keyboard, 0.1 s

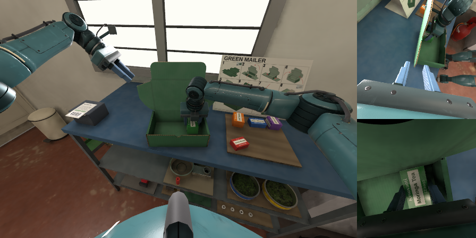R 65 385 431, 1 96 26, 100 -1 -1, 50. L -199 188 486, 64 76 0, 0 0 -100, 32. Base. Head 0 40. Camera 1247, 0 64 76, 100 0 0

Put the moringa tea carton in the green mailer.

R> d1 f1 x11
